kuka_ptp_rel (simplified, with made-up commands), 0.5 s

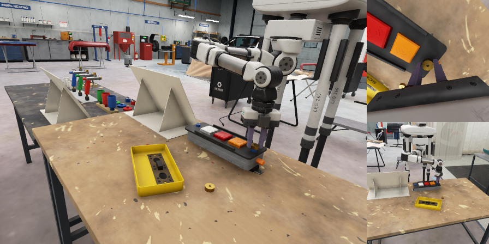R joints 42 96 -96 127 -89 81 -143, 599 140 94, 0 0 -100, -74 67 0, 27. Torso joints 676. Base. Camera 1222 463 407, -63 -69 -36, -75 65 6

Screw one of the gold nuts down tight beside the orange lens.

PTP_REL {A1 0.03, A2 0.06, A3 -0.01, A4 0.09, A5 -0.12, A6 -0.05, A7 38.48}
GRIP(17.4)
